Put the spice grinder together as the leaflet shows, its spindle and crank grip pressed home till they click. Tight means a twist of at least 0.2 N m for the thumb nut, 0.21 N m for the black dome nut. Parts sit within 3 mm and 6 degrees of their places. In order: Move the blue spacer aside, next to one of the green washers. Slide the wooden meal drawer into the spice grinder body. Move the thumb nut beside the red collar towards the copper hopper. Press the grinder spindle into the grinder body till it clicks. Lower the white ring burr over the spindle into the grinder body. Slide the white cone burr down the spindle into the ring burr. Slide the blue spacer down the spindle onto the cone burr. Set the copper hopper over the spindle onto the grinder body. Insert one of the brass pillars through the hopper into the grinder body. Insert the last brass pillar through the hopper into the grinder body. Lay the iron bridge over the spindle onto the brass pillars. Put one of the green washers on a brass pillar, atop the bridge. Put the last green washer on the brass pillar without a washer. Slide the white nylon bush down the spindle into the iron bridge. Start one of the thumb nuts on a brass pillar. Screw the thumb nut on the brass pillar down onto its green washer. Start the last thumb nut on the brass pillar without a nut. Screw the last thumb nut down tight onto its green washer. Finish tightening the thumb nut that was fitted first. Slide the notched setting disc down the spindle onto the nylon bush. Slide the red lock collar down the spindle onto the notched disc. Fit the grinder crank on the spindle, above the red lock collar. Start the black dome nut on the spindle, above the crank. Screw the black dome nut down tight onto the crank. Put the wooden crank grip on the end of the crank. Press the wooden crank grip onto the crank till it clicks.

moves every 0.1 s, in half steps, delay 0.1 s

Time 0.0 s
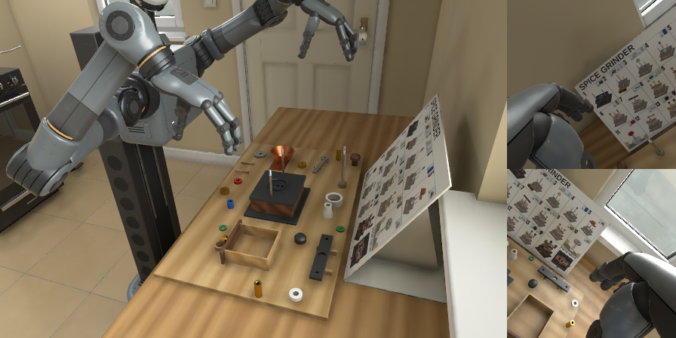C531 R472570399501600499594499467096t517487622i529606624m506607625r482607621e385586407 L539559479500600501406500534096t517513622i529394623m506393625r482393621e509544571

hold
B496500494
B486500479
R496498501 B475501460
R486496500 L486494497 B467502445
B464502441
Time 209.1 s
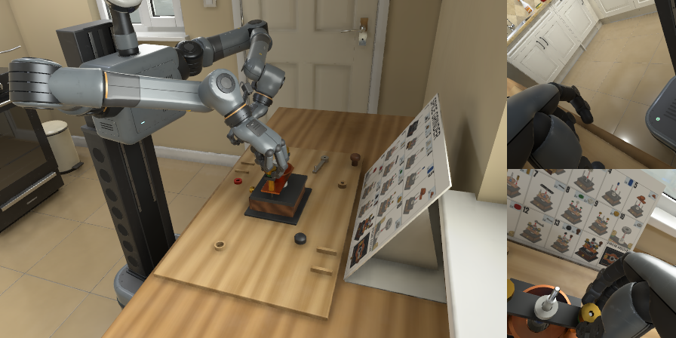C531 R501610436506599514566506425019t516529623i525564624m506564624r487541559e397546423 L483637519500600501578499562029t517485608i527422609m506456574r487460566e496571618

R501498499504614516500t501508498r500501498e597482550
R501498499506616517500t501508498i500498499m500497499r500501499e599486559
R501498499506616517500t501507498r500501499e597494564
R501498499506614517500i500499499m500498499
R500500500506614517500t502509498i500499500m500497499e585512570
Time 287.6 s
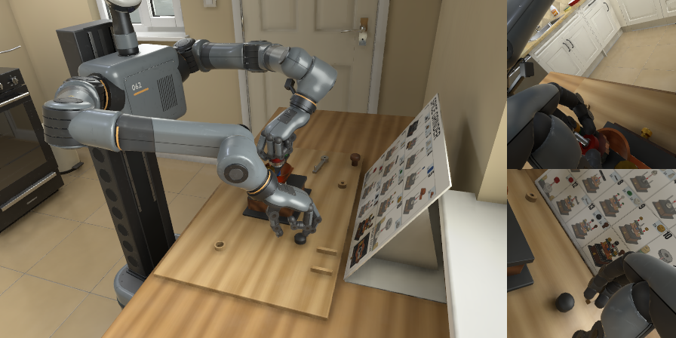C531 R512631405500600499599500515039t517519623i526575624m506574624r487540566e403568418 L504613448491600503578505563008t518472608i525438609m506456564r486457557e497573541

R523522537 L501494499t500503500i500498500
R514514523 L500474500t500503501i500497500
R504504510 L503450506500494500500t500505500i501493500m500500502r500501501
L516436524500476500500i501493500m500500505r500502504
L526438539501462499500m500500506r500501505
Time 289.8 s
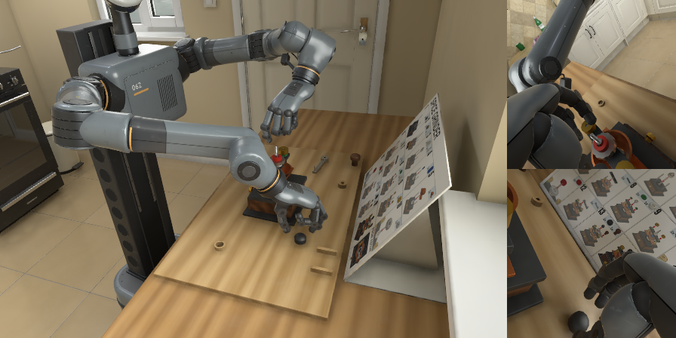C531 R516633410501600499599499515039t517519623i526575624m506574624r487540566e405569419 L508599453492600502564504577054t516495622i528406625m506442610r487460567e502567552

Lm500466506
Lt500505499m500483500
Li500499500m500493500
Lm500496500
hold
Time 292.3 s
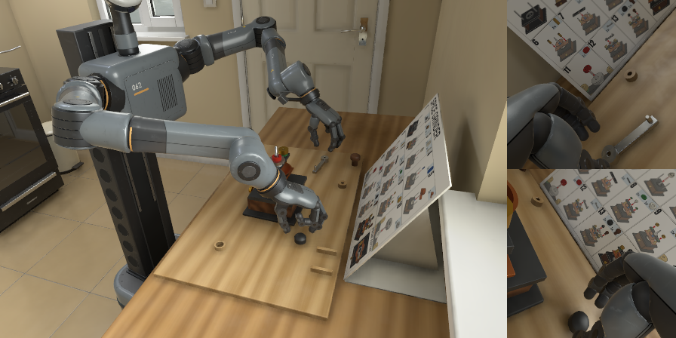C531 R516634410501600499599500515039t517519623i526575624m506574624r487540566e405569419 L543635499500600500419500558034t517479624i526428625m506428624r487460567e503568602

L497512500
hold
L500500500
hold
L501512499
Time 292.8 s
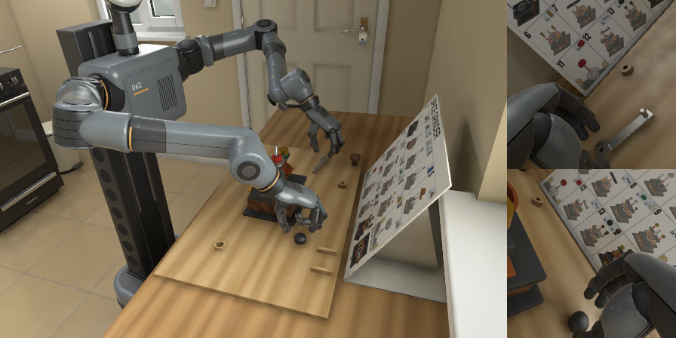C531 R516633410501600499599499515039t517519623i526575624m506574624r487540566e405569419 L543637499500600500419500559034t517479624i526428625m506428624r487460566e504569601

L501522499
L500526500
L500522500
L500514500
hold
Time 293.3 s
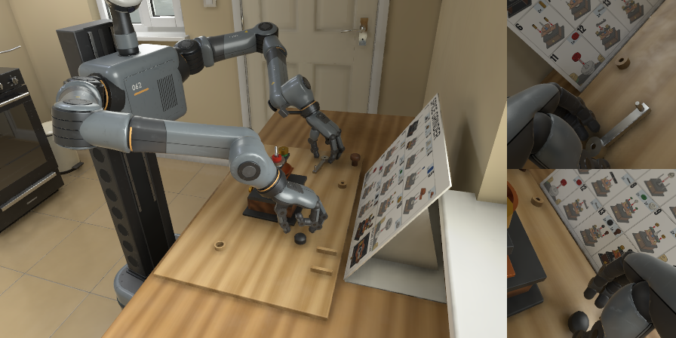C531 R516633410501600499599499515039t517519623i526575624m506574624r487540566e405569419 L543642499500600500419500559034t517479624i526428625m506428624r487460566e504572600

L499500501
hold
Lt500497500i500503500m500502500
Lt500495500i499506500m500505500
Lt500495500
Lt500495500i499506500m500505500
Lt500496500i499506500m500505500
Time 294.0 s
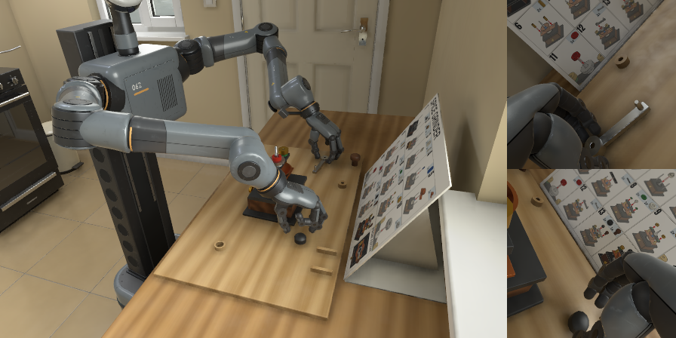C531 R516633410501600499599499515039t517519623i526575624m506574624r487540566e405569419 L543643499500600500419500559024t517474624i525434625m506433624r487460566e504572601

Lt500496500i499506500m500505500
Lt500498500i500502499m500505500
Lt500496499i500504499m500501500
Lt501487497i499507498m500504498r500500498
Lt502479493i499511497m500508496r500500497
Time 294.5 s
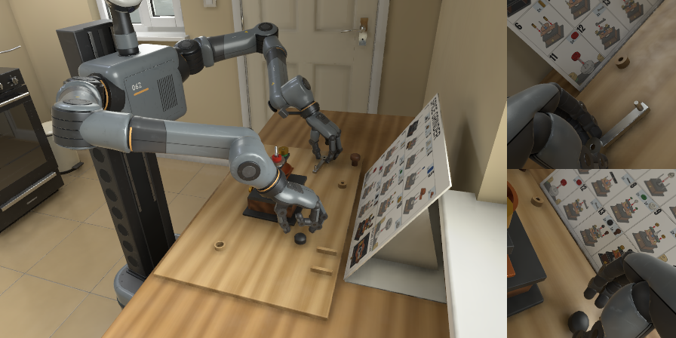C531 R516633410501600499599499515039t517519623i526575624m506574624r487540566e405569419 L543642499500600500419500559017t517471624i525438625m506437625r487460566e504572601

L500498500r500500497
L500480500t502479493i499512496m500510496r500500497
L499456499m500511496r500500497e496474504
L493426493i499512496m500511495r500500497e494462500
L487408485500498500500t502478492i499511496m500512495r500500497e494458497
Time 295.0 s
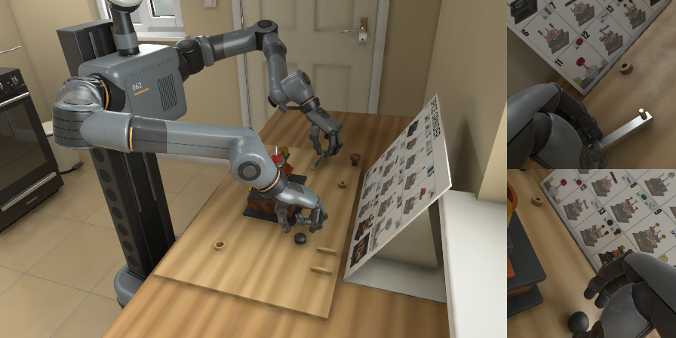C531 R516633410501600499599500515039t517519623i526575624m506574624r487540566e405569419 L543637499500600500419500559013t517469623i525441625m506437625r487460561e504570601

L479402473
L469408461501496501500r500499498
L461420448501494501500r500499498
L454430438500492500500
L447440431500490500500
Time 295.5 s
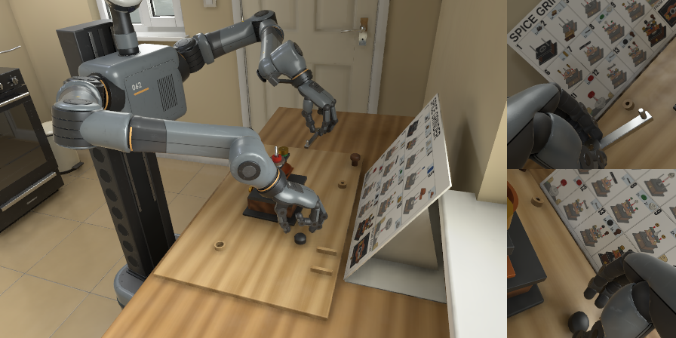C531 R516633410501600499599500515039t517519623i526575624m506574624r487540566e405569419 L534611487500600500416500555013t517469623i525441625m506437624r487459558e504559592

L443448427500490500500r500499499e504474425
L443452424500490500500e498472419
L443454424500490500500e494474418
L444454425500492500500e488476418
L443454427500492500500e482476418
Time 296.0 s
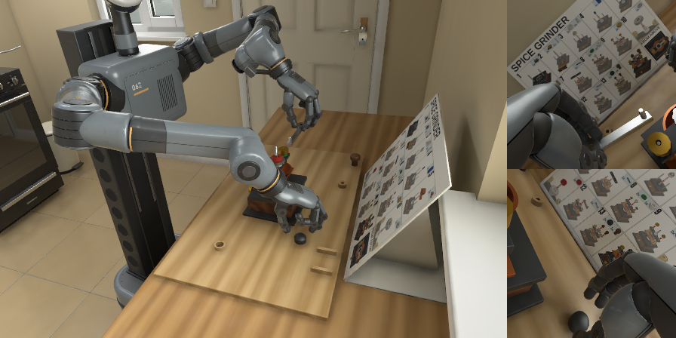C531 R516633410501600499599499515039t517519623i526575624m506574624r487540566e405569419 L519598467500600501412499547013t517469623i525441625m506437624r486458557e503553571

L443454427499490499500e477478415
L443456427499490499500e471478415
L447480434500492500500e471488424
L459506445500494500500e476500439
L476530468e488510463
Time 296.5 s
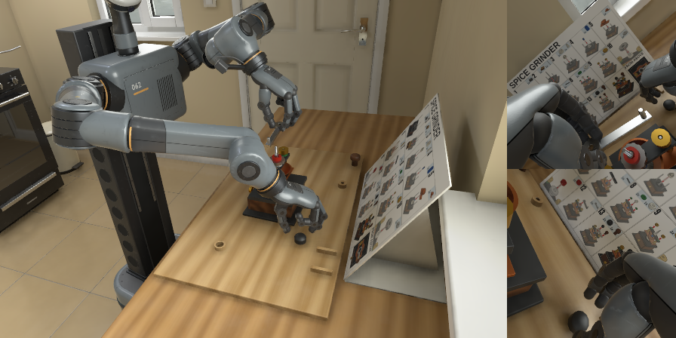C531 R515634410501600499599499515039t517519623i526575624m506574624r487540566e405569419 L505592449500600501408500540013t517469623i525441624m506437624r486458557e496549550

L493542490e501516487
L501532501
L500512503497500500500
hold
hold
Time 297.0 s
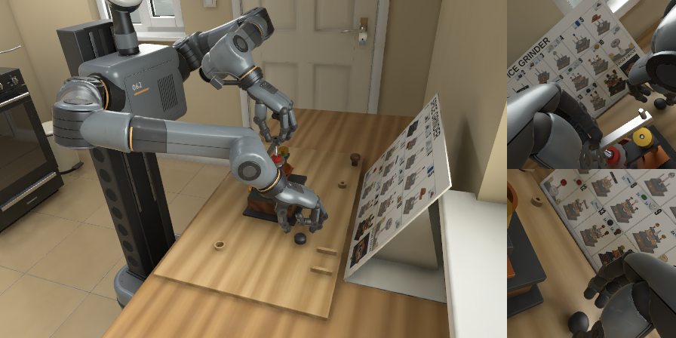C531 R516633410501600499599499515039t517519623i526575624m506574624r487540566e405569419 L504598447500600500408500539013t517469623i525441625m506437624r486458557e497551549

hold
hold
L501500501
L503500500
hold
hold
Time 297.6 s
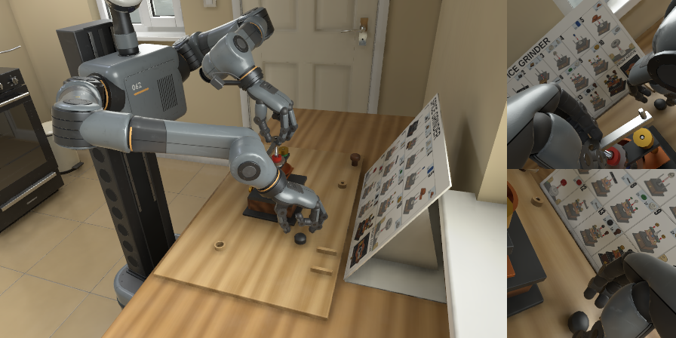C531 R516633410501600499599499515039t517519623i526575624m506574624r487540566e405569419 L504598447500600500408500539013t517469623i525441625m506437624r486458557e497551549

hold
R500516500 L499500501494494500500
R500532497 L500500500486490500500
R500538497e507514501 L500500500483490500500
R500530500e507508501 L501500499484492499500
R500516503e506506500 L499502499490494499500
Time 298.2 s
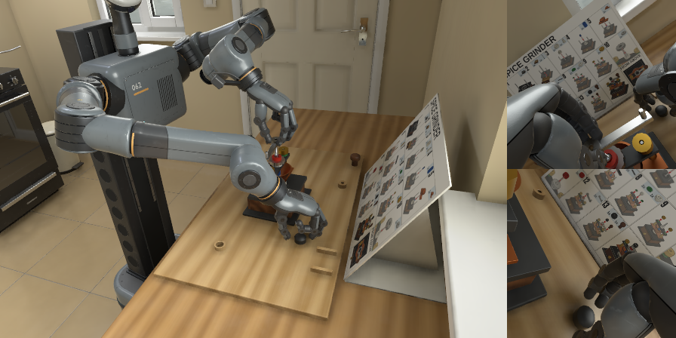C531 R516640409500600500599500515039t517519623i526575624m506574624r487540566e406571419 L504598447500600491406504533013t517469623i525441624m506437624r486458557e498553551

Re503500500 L499504501t501478492i499510496m500513494r500499500
L499510501
L500514500
L500522500
L500528500
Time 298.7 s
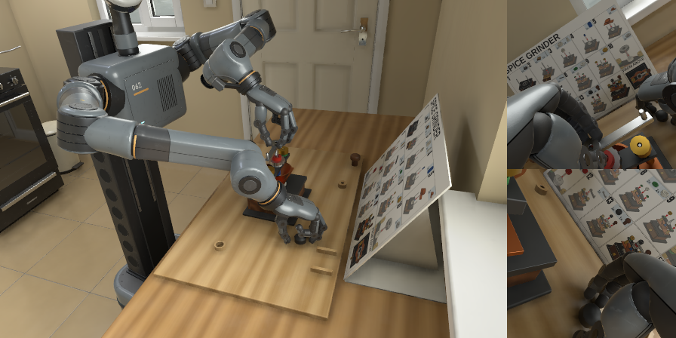C531 R516641410501600499599499515039t517519623i526575624m506574624r487540566e407571419 L504601447501599488405505531013t517469623i525441624m506437624r486457557e499554551

L500524500
L500514500
hold
hold
L500500500
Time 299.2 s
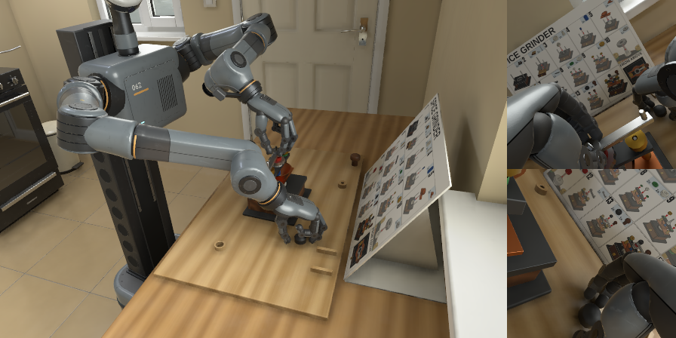C531 R516641410501600499599499515039t517519623i526575624m506574624r487540566e407571419 L504605447501599488405505531013t517469623i525441624m506437624r486457557e499556551

hold
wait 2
R500500500
R501502499
hold
hold
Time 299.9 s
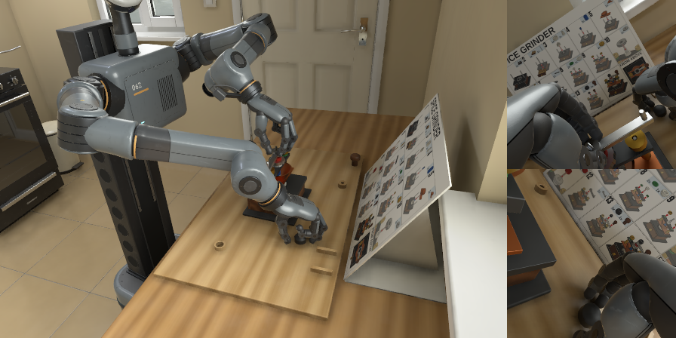C531 R516641409501600499599499515039t517519623i526575624m506574624r487540566e407572419 L504605447501599488405505531013t517469623i525441624m506437624r486457557e499556551

hold
Rt500504500i500496500m500495500 Lt501488497i500504499m500507498
Lt500501500i500501500m500501500
Ri500496500m500495500 L500498500i500499500m500499500
Rt500503500i500496500m500495500 L500492500t500501500i500499500m500498500
R500500500t500503500m500495500 L500476503t500501500i500498500m500498500
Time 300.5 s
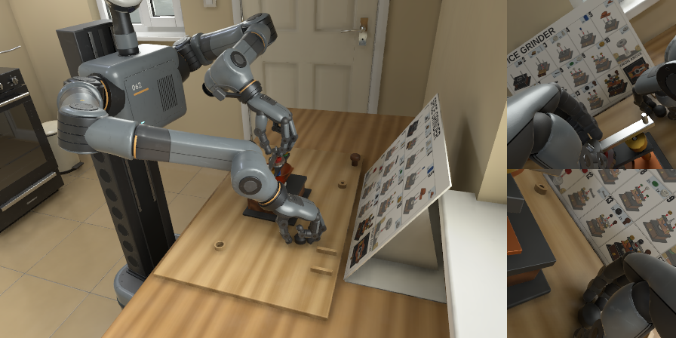C531 R516641409501600499599500515030t517522623i526570624m506568624r487540566e407572419 L504605446501599488405505531018t516472624i525440625m506435625r486457557e499556551

Rt500503500i500496500m500495500 L507458507500504500500t500502500i500497500m500498500e497478511
Rt500504500i500496500m500495500 L531458522503512500500t500508500i501489500m500492500r500502504e506480534
Rt500504500i500496500m500495500 L555472541503520500500t500510500i501486500m500489500r500503506e517492559
Rt500504500i500496500m500499500 L571506553504524499500m500492500r500502507e525510572
R501496501t500499500i500496500 L577534556504526499500r500501505e525524572
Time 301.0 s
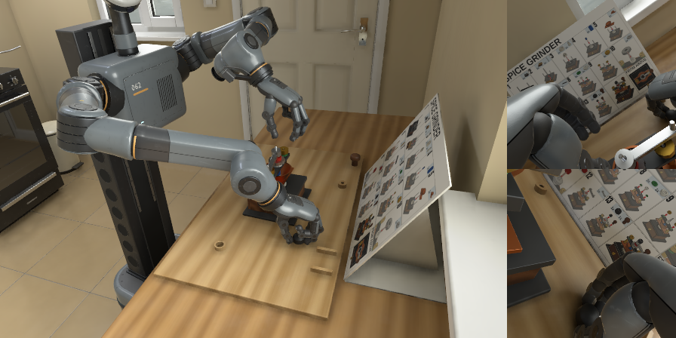C531 R516641409501600499599499515022t517525624i525565624m506563625r487540566e407571419 L514598454500599490410505543039t516481624i526426625m506425625r487460562e502553562

R500478500t500502500i500501500m500498499 L575548555504526499500r500500504e520528571
R500454500t501507498i500499499m500495498r500500499 L574550553504526499500e515526568
R500424500t501512498i500498499m500494498r500500497 L572548555504526499500
R500404503t501510498i500496499 L574548556504526499500
R499396510501496501500t501510498m500494498r500500497 L574548556504526499500
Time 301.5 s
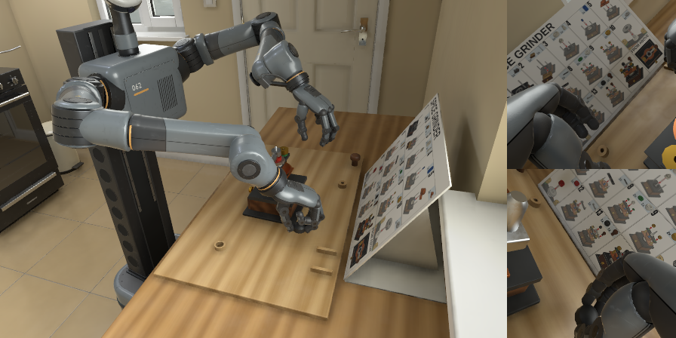C531 R516627409501600499599499515020t517527623i525565624m506562625r487540564e405566419 L534611469499600494423503564041t516482624i526424625m506424625r487460566e506561579

R497396517501494501500t500511498i500495499r500500497e493458507 L575548555504526499500
R493400530500488500500t501512497i500494499m500493497r500500497e492458506 L575548555504526499500
R488408547500482500500r500500497e487464504 L575546555504526499500
R482424567500474500500t501512497r500500497 L572546555504526499500
R478438582501468501500 L571546553504526499500
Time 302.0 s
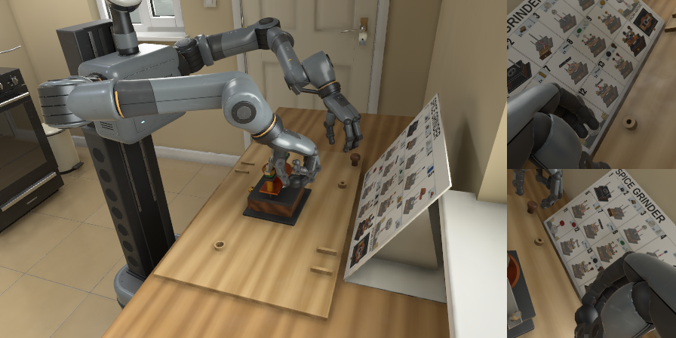C531 R513602420501600499596499529019t517527623i525564625m506562625r487540559e402557420 L554625483499600499441501581041t516482624i526424625m506424625r487460566e506567588

R475454591501466501500 L560540545504522499500
R474464595500464500500r500501499 L544530532503516497500
R472472596500462500500e499486504 L523514517501510499500
R474478589501464501500
R483506562501476501500r500501499 L500498500
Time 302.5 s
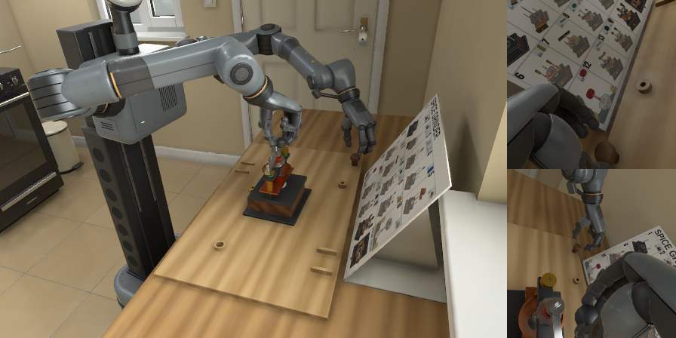C531 R507593442501600499583500556019t517527623i525564625m506562625r487541558e399554420 L564631491500600501453499588041t516482624i526424625m506424625r487460566e507571588

R492530531501488501500 L500500500
R497528509
hold
hold
R499498501
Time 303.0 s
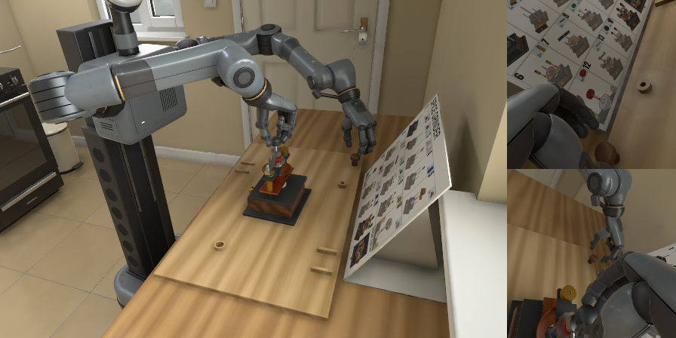C531 R505597448500600500578500562019t517527623i525564625m506562625r487542557e400555420 L564631491500600501453499588041t516482624i526424625m506424625r487460566e507571588

hold
hold
R501500496504500501500
R503502494507500501500
R503508497506500500500
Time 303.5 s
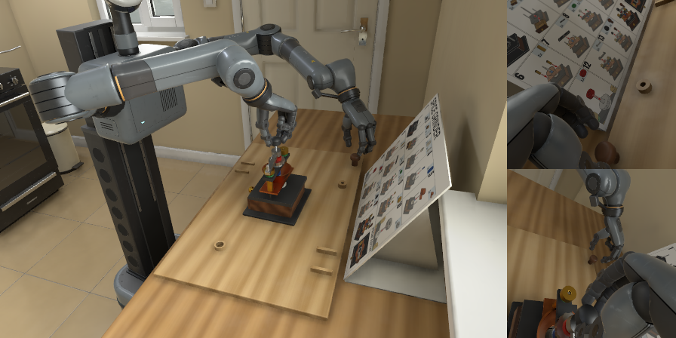C531 R505597448500600502578499562019t517527623i525564625m506562625r487542557e400555420 L564631491500600501452499588041t516482624i526424625m506424625r487460566e507571588

R500512500
R499514501
R500510500
R500506500
hold
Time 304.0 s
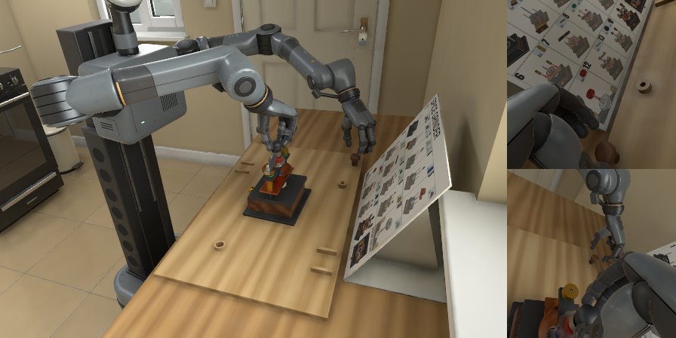C531 R505599448500600503578498562019t517527623i525564625m506562624r487542557e400557419 L564631491500600501452499588041t516482624i526424625m506424625r487460566e507571588

hold
R500502500500518500500
R499502499499542501500e475474500
R499500499499564501500e466456506
R499502499500578500500
R497502500500586500500
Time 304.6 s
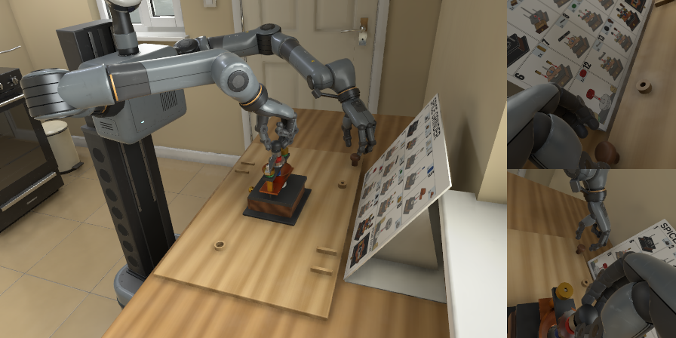C531 R505599448500600503595499532019t517527623i525564625m506562624r487542557e394550420 L564631491500600501452499588041t516482624i526424625m506424625r487460566e507571588

R497502500500588500500e494466514
R497502500497590500500
R497502500497600500500
R499502501497610500500e558474532
R499502501497616500500
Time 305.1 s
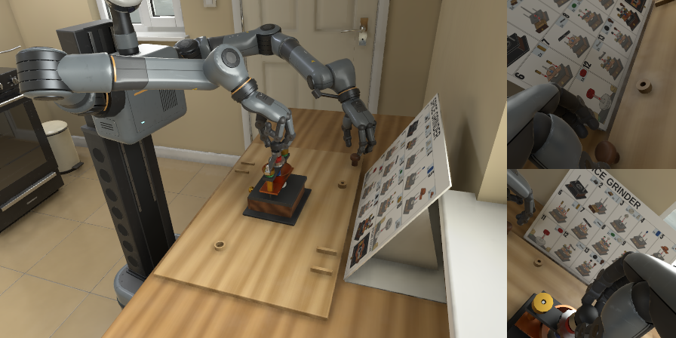C531 R505600448503600502586499448019t517527623i525564625m506562624r487542557e400542426 L564631491500600501452499588041t516482624i526424625m506424625r487460566e507571588

R499500501497618500500e589472560
R497500503499618501500e594474573
R499500501497618503500e595484580
R500500503497620503500
R499502504497618503500e586496598
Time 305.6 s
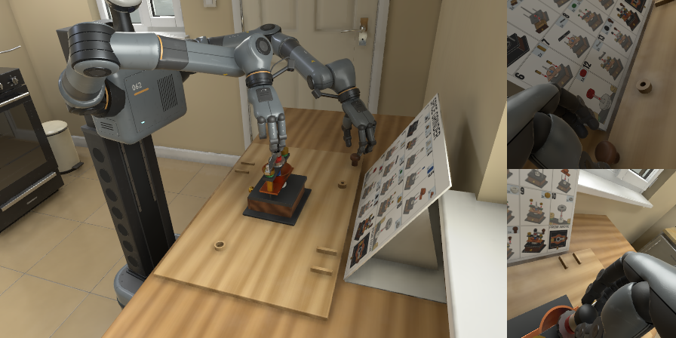C531 R505600448503600499505499400019t517527623i525564625m506562624r487542557e418537439 L564631491500600501452499588041t516482624i526424625m506424625r487460566e507571588

R497502503499618501500e577486624
R500498503499616501500m500495499r500501500e573506625
R501496504499582501500
R501498504500534500500e523516531
R499498501m500493497
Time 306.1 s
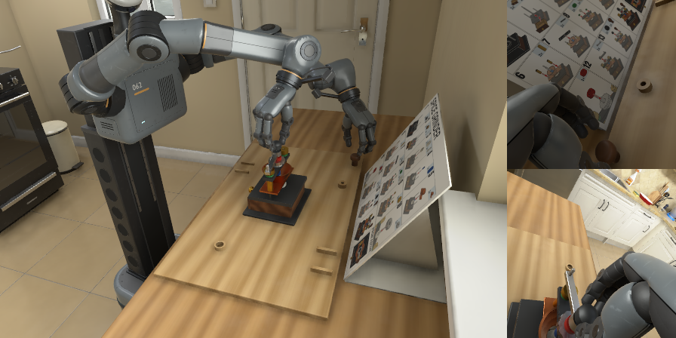C531 R505600448499600496418497442019t517528623i525565625m506563625r486543557e437539465 L565631491500600501452499588041t516482624i526424625m506424625r487460566e507571588

hold
Rt501510498m500494498
R500498503500494500500t500505499i500497499m500497499 L501500504
R500498503500486500500t500499500i500501500m500501500
R501500501501454501500i500501500m500501500
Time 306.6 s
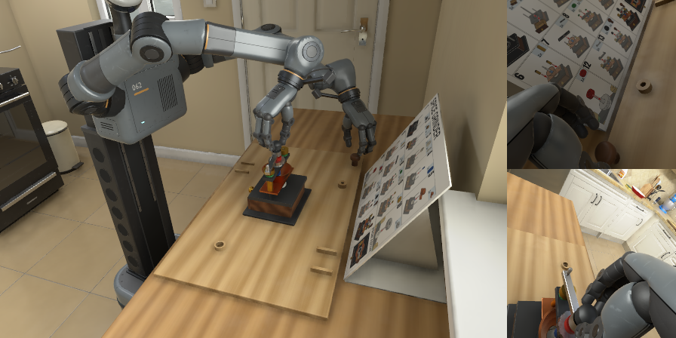C531 R505600448499600497418498442020t517527624i525565625m506563625r486543557e437538466 L565631491500600501452499588041t516482624i526424625m506424625r487460566e507571588

R501500501501412501500t500498500i500501500m500502500
R500500500503388500500t500498500i500501500m500502500e429434461
R499500499504382501500t500496500i500503500m500503500 L499500496e499494499
R499502499503382503500t500498500 L499500496
R500502500503384500500
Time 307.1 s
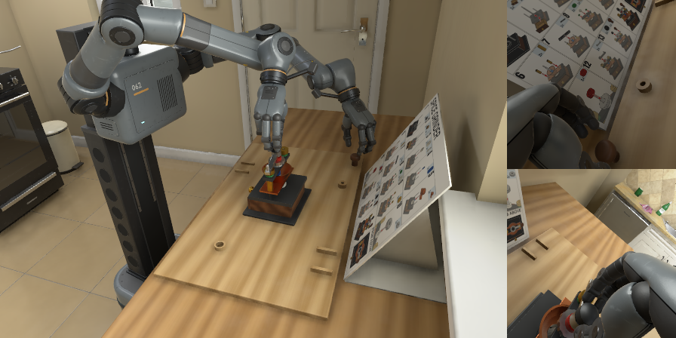C531 R505600449500600498492498400028t517524623i526569625m506567625r486543557e420525454 L564631491500600501453499588041t516482624i526424625m506424625r487460566e507570588

R500504500503384500500t500501500e410494423
R497502500503382500500m500502500r500499502
R497502500503384500500e416524426
R497502497503388500500
R497502497503396500500m500500499
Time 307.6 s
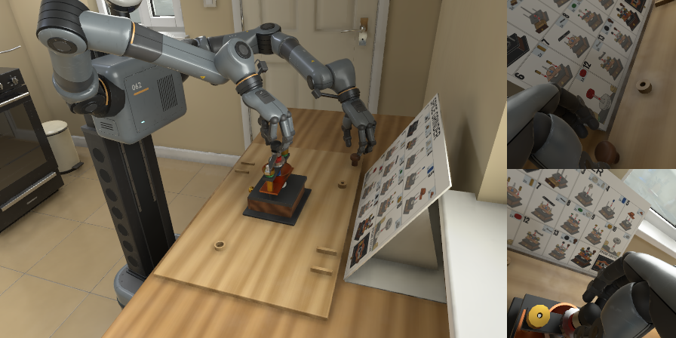C531 R505600449500600499585500447029t517524623i526570625m506570626r487542558e398528435 L564631491500600501452499588041t516482624i526424625m506424625r487460566e507570588

R499500496501406499500
R501500496501412499500e484560451
R500500497503414500500e501586445
R500502494501414501500r500499503e515600450
R500502494501410501500r500499505e534604463
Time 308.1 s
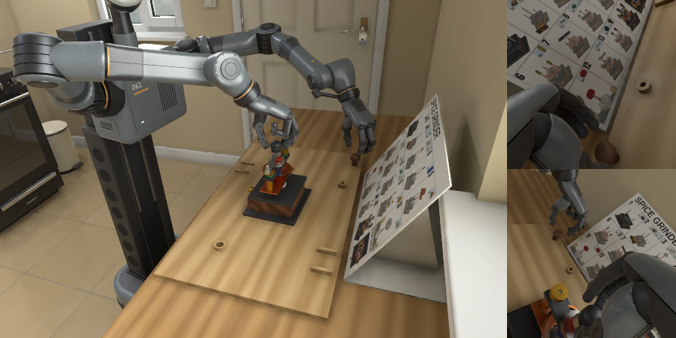C531 R505600449501600499595499531029t517524623i526570625m506570625r487542559e395546422 L564631491500600501452499588041t516482624i526424625m506424625r487460566e507570588

R499502496503400503500r500499506e559594483
R499502496503392503500i500499499
R499502499503386503500r500500503
R500502500501382504500
R501504501500380503500e621512577
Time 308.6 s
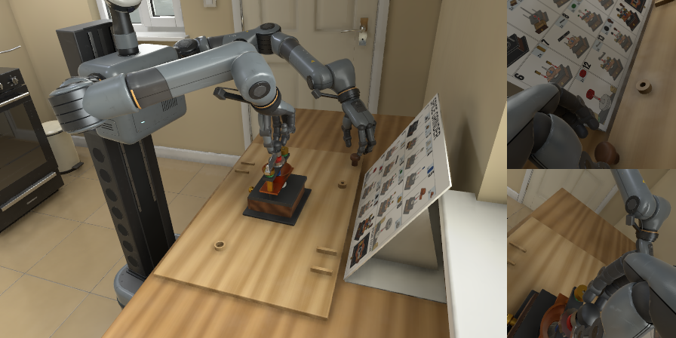C531 R505600447502600499529500596028t517524623i526569624m506570625r487540566e416564425 L564631491500600501452499588041t516482624i526424625m506424625r487460566e507570588

R501502501500392503500
R497498503501436504500
R494500503500478506500 L499498501
hold
hold
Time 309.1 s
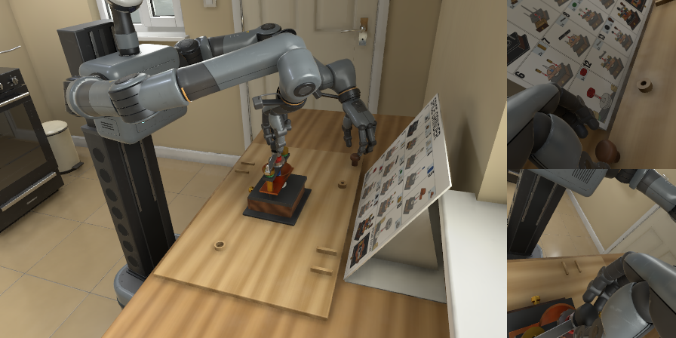C531 R505600448501600500468500595029t517524623i526569624m506570625r487541566e431564437 L564631491500600501452499588041t516482624i526424625m506424625r487460566e507570588

R500500500500500500500
Ri500501500m500499500
R501500501500504500500t500505500i500497500m500495500
R500500500501512501500
R497500500500544500500i500497500e460492461
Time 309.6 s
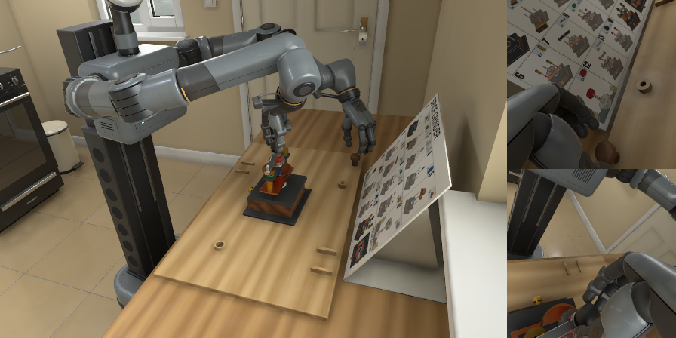C531 R505600448501600500469500595027t517525623i526569624m506568625r487541566e431564437 L564631491500600501452499588041t516482624i526424625m506424625r487460566e507570588

R497500500500584500500t500501500i500501501m500499500
R494500500500610500500t501509497i500497499m500496498r500500499e392482424
R494500503500618500500t502517495i499493498m500493497r500500497
R496498504501616499500t502517495i499492498m500492497e395462458
R499498504503610497500m500490496r500500497
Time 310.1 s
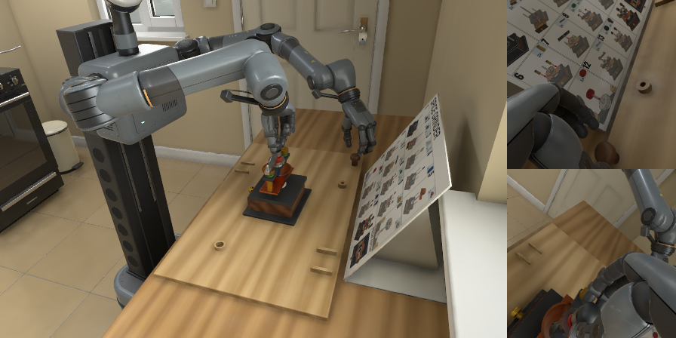C531 R505601448500600498552502586020t516529623i525566624m506565624r487541564e405558421 L564631490500600501453499588041t516482624i526424625m506424625r487460566e507570588

R499498504501602499500t503516495r500500497e429452492
R499498504501594499500t503516496e449444506
R499498504500590497500t503515496m500491497r500500497
R500498506499588499500t502514496m500492497
R500498506500590500500t502512496i500494498r500501497
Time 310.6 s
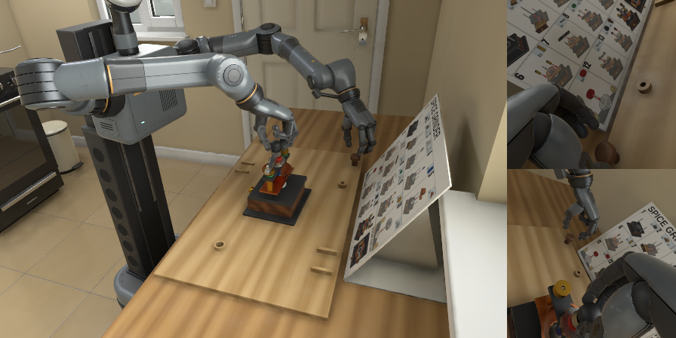C531 R505601448500600500599500513019t517530623i525566624m506565624r487541560e394546422 L564631491500600501452499588041t516482624i526424625m506424625r487460566e507570588

R501500504500592500500t502510498i500495499m500493498e523472520
R501500504499602499500m500494498r500501498
R504498504497614500500m500493498r500501498e565468542
R506498503497618500500i500495499r500501499
R504498501497618500500t502509498i500496499m500494498e590478563
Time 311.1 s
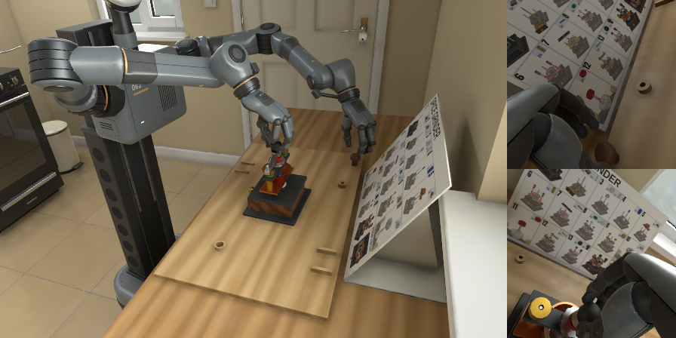C531 R505601448500600501569501427020t517529623i525566624m506565625r487542557e407539431 L564631491500600501453499588041t516482624i526424625m506424625r487460566e507570588

R504498501497618500500t502508498i500497499m500495498e591482576
R503498500497620500500t502507498i500498499m500496498e591492581
R503498500499620501500t502506498e587508580
R503498500497620503500e581502597
R503498497497618503500t502509498i500497499m500494498e576500617
